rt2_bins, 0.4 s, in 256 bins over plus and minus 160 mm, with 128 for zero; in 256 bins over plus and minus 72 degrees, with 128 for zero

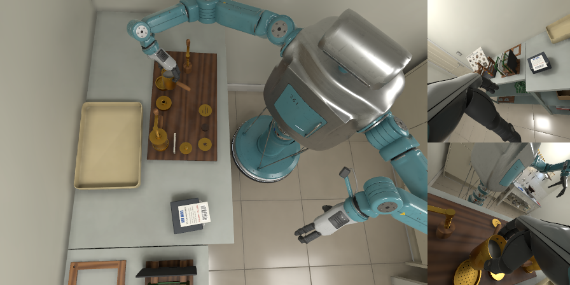R 404 -477 133, 0 1 -100, -25 97 1, 51, tips 15 13 125, 21 79 125, 3 79 125. L 441 279 337, 0 0 -100, -100 0 0, 96, tips 15 12 123, 21 -106 124, 4 -106 125. Base. Camera 725 49 1142, -25 -17 -95, -76 65 9

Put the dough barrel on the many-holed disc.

0 137 108 123 128 128 155 158 128 128 128 128 128 128 128 128 128 128 128 128 128 128 128 0 128 128 128 128 128 128 128 128 128 128 128 128
